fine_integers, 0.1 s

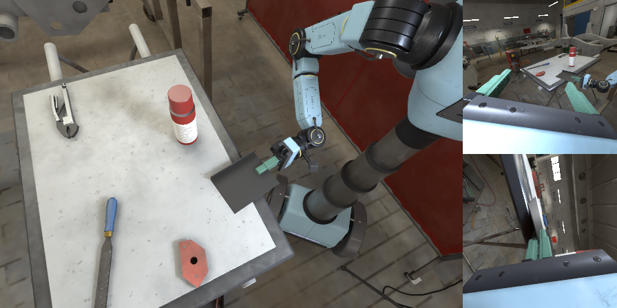R 241 -391 1035, 81 -58 0, 0 0 100, 2. L 399 93 1336, 19 -98 -7, -92 -15 -37, 110. Camera 577 -405 1714, -46 -11 -88, -33 94 6
24108,-39106,103476,14426,7419,7385,186,39859,9316,133589,12204,-14749,15644,11000

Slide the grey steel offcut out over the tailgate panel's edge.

24107,-39109,104619,14750,7587,7283,44,39871,9305,133561,12204,-14750,15644,11000
